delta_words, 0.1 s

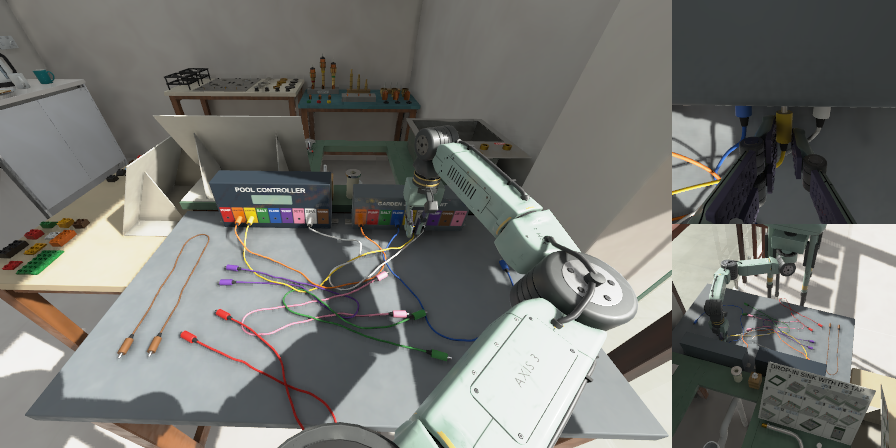R 216 462 549, 0 100 3, 100 0 -2, 13. Base. Camera 516, 0 63 77, 100 0 0

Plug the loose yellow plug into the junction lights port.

R left 1 down 4 away 2 tipaway 0 close 13 B500500500
